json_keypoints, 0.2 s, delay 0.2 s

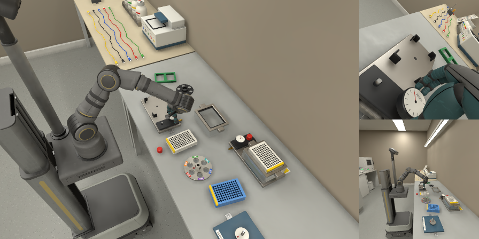R 466 -45 908, -1 1 -100, 6 100 1, 53, tips 13 6 105, 18 72 105, 3 72 105. Base. Camera 117 -798 1820, 30 59 -75, 89 -45 1
{"arm": {"points": [467.4, -46.6, 1028.2, 464.3, -81.7, 907.9, 468.7, -9.0, 908.6], "thumb": [12.8, 6.3, 104.7], "index": [17.7, 71.8, 105.4], "middle": [3.1, 71.9, 105.0]}, "base": [0.0, 0.0, 0.000]}

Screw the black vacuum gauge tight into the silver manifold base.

{"arm": {"points": [466.3, -44.5, 1028.1, 463.7, -78.5, 908.0, 468.5, -9.7, 908.2], "thumb": [12.8, 9.3, 104.7], "index": [17.7, 67.8, 105.4], "middle": [3.1, 67.9, 105.0]}}
